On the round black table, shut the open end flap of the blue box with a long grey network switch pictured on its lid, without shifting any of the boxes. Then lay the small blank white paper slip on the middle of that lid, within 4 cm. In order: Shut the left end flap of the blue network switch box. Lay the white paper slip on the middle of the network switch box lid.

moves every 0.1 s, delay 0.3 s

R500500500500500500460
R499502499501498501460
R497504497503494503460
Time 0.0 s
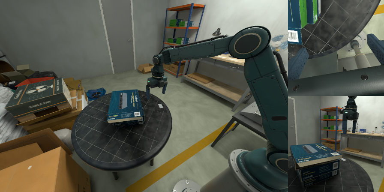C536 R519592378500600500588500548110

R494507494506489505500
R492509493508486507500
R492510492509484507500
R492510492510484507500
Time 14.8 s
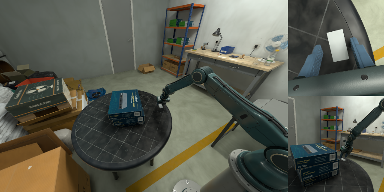C536 R540655432494590543599500515053

R500505502
R500506500
R500506500
R500506500
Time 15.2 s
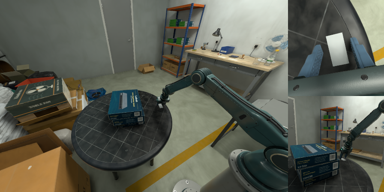C536 R540657434494590543599500515053

R500505500
R500500500
hold
hold
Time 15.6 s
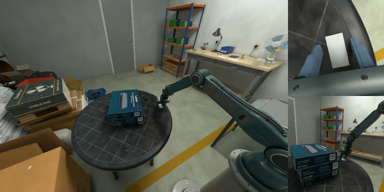C536 R540658434493590543599500515053

hold
hold
hold
R500500500500500500474
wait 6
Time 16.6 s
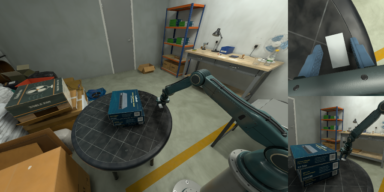C536 R540658434494590543599500515042

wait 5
R500492500
R499482500
R497469499500499500500
R495460498500498500500
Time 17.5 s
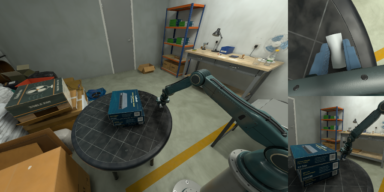C536 R540658434494590543599500515027

R490450496500497500500
R485446495500496500500
R479446493500494500500
R475450491500493500500
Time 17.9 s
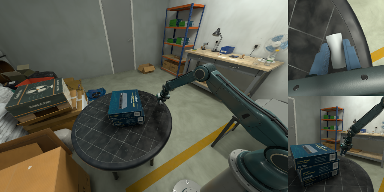C536 R538642433492590543598500517027

R469452488500492500500
R464457486500490500500
R457462484500488500500
R453469483500487500500
